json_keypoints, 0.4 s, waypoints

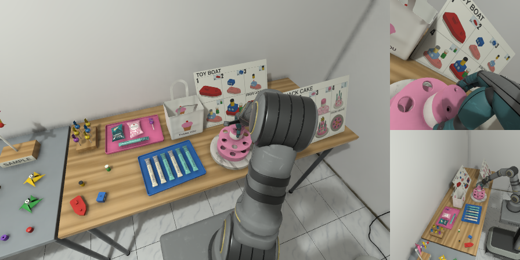R 473 -223 163, -2 0 -100, 91 -41 -2, 63, tips 13 2 104, 17 77 105, 4 78 106. Base. Camera 14 133 775, 63 -22 -75, -33 -94 0
{"arm": {"points": [475.9, -222.6, 282.7, 435.7, -205.6, 163.4, 511.2, -240.0, 162.0], "thumb": [13.0, 1.6, 104.4], "index": [17.4, 76.8, 105.1], "middle": [3.8, 77.8, 105.6]}, "base": [0.0, 0.0, 0.000]}

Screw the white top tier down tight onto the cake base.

{"arm": {"points": [476.5, -223.4, 287.1, 436.4, -236.2, 167.3, 515.4, -210.9, 166.9], "thumb": [13.1, 1.7, 104.4], "index": [17.6, 77.0, 105.5], "middle": [3.8, 77.6, 105.6]}, "base": [-0.2, 0.4, 0.000]}
